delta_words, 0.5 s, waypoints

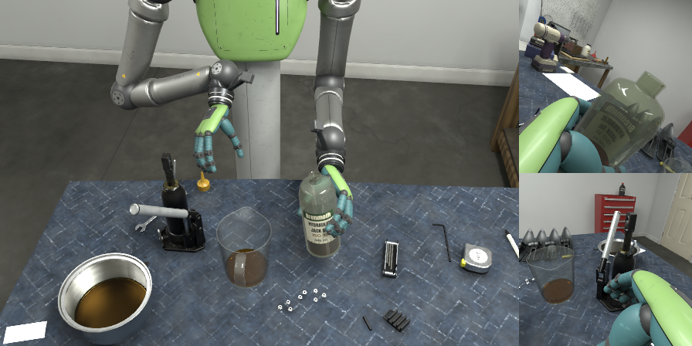R -104 857 953, 33 81 -49, -68 -16 -71, 82, tips 15 -2 125, 21 96 126, 4 95 125, -12 95 122, -28 96 106. L 101 858 756, -60 38 -70, -70 18 70, 66, tips 17 -8 124, 20 -91 127, 4 -88 125, -13 -92 122, -28 -90 109. Camera 1006, -2 69 73, 100 2 0

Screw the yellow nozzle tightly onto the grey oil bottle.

R left 37 down 20 away 24 tipaway 12 ccw 10 tipleft 13 close 2t500501500i500499500m499500500r500500500l500499500 L right 3 down 45 away 43 tipaway 4 ccw 5 tipleft 7 close 15t502461491i500512501m500514498r501505501l500502501
